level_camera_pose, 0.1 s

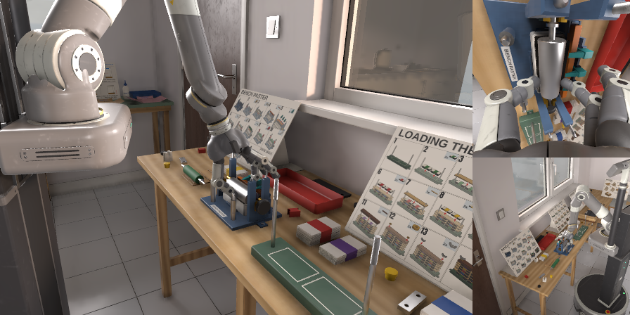R 24 386 881, 35 93 4, 82 -33 46, 40, tips 0 -34 175, 30 95 177, 0 29 177, -30 95 176. Base. Camera 463, 0 32 95, 100 -2 0
R506597470535593504582467546040t500500500i500500500m500500500r500500500 B500500500

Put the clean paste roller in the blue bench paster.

R506593470535593504582467546047t500497500m500504500
